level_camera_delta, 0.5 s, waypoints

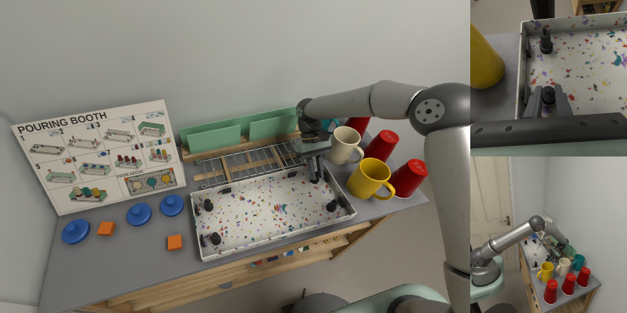R 274 644 427, 19 74 -65, -96 0 -28, 19. Base. Camera 682, -1 78 62, 100 1 0

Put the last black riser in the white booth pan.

R500501500500500500512 B499500500
